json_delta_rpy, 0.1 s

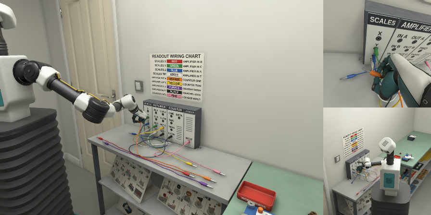R 432 -508 124, 21 31 -93, 65 -75 -10, 2, tips 17 35 106, 18 59 107, 7 45 64, -10 43 56, -22 42 51. Base. Camera -756 -966 595, 93 23 -28, 23 -97 -2

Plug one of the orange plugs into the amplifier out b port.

{"arm": {"position": {"x": -1.5, "y": -23.6, "z": -1.2}, "rotation": {"roll": -1.2, "pitch": -0.5, "yaw": -5.6}, "grip": 0.00, "index": {"index_x": 0.5, "index_y": -1.4, "index_z": -0.5}, "middle": {"middle_x": 0.0, "middle_y": 0.0, "middle_z": -1.3}}}
